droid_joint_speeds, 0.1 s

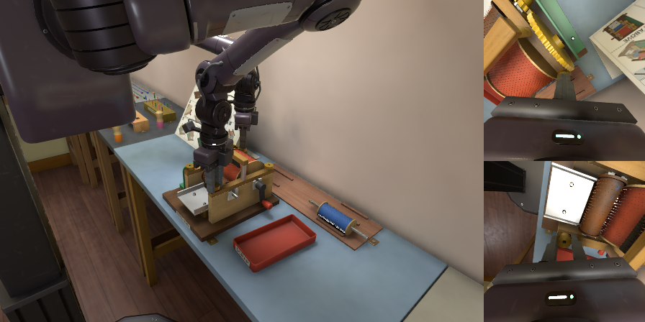R joints 101 16 -129 120 -54 -8 -103, 317 -70 1002, 0 0 -100, 94 35 0, 25. L joints 82 16 -101 74 -75 -4 105, 516 61 1013, 0 0 -100, 69 73 0, 0. Torso joints 914. Base. Camera -41 -610 1444, 55 67 -49, 78 -62 4

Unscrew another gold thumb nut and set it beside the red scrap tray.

[0.02, 0.02, 0.02, 0.05, -0.03, -0.03, -0.36, 0.85, 0.11, -0.01, -0.04, 0.10, -0.05, 0.05, 0.55, 1.00, 0.011, 0.000, 0.000, 0.00]
